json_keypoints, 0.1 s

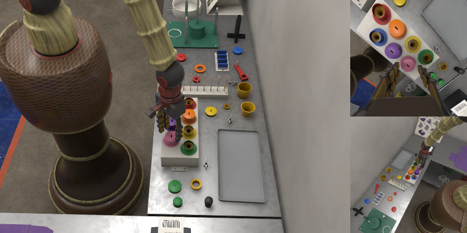R 447 -268 127, 0 0 -100, 70 -71 0, 56. Camera 474 -974 1093, -1 62 -78, 100 1 0
{"arm": {"points": [447.7, -267.7, 247.4, 420.5, -240.8, 127.5, 474.0, -294.8, 127.3]}}

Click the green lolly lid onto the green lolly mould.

{"arm": {"points": [451.1, -298.7, 262.7, 422.7, -271.1, 142.7, 478.9, -326.7, 142.6]}}
